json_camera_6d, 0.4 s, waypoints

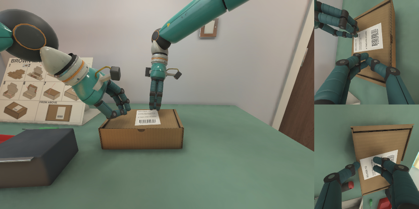R -8 3 457, -10 99 7, 1 7 -100, 30, tips 0 -24 146, 12 23 146, -12 23 146. L -101 15 370, 43 51 74, 0 82 -57, 0, tips 0 6 145, 12 -3 146, -12 -3 146. Base. Head -27 18. Camera 238, 0 -95 -31
{"right": {"position": [-0.008, 0.003, 0.457], "rotation": [0.995, 0.101, 0.015, 0.008, 0.074, -0.997], "gripper": 0.030, "thumb": [0.000, -0.024, 0.146], "index": [0.012, 0.023, 0.146], "middle": [-0.012, 0.023, 0.146]}, "left": {"position": [-0.101, 0.015, 0.370], "rotation": [0.902, -0.244, -0.355, -0.001, 0.823, -0.568], "gripper": 0.000, "thumb": [0.000, 0.006, 0.145], "index": [0.012, -0.003, 0.146], "middle": [-0.012, -0.003, 0.146]}, "base": [0.000, 0.000, 0.000], "head": [-0.467, 0.317]}

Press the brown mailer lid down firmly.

{"right": {"position": [-0.007, 0.006, 0.455], "rotation": [0.995, 0.100, 0.015, 0.008, 0.073, -0.997], "gripper": 0.030, "thumb": [0.000, -0.024, 0.146], "index": [0.012, 0.023, 0.146], "middle": [-0.012, 0.023, 0.146]}, "left": {"position": [-0.101, 0.015, 0.370], "rotation": [0.907, -0.247, -0.341, 0.011, 0.823, -0.568], "gripper": 0.000, "thumb": [0.000, 0.005, 0.144], "index": [0.012, -0.002, 0.146], "middle": [-0.012, -0.002, 0.146]}, "base": [0.000, 0.000, 0.000], "head": [-0.467, 0.317]}
